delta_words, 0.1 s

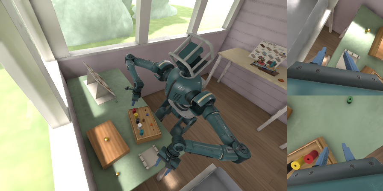R -31 853 775, -21 98 -1, -5 0 100, 44. L 161 790 228, -27 92 -28, -75 -1 67, 56. Base. Camera 949, 5 70 71, 100 -8 0

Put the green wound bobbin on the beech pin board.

R left 45 down 1 away 24 cw 8 L right 0 B500500500
